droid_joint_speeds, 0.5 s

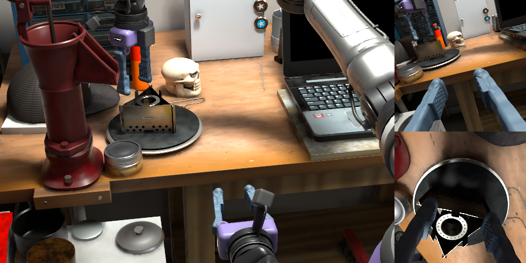R joints -27 112 18 69 -66 86 -153, 441 -647 117, 3 2 -100, -64 -76 -4, 56. L joints 89 -8 -117 100 123 32 -34, 298 -290 63, 0 -100 0, -100 0 0, 35. Torso joints 147. Camera 450 561 701, -10 -86 -51, -99 13 -3

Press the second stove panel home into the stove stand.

[-0.02, 0.00, -0.02, 0.07, -0.03, -0.03, 0.02, 0.80, 0.00, 0.00, 0.00, 0.00, 0.00, 0.00, 0.00, 0.65, 0.000]
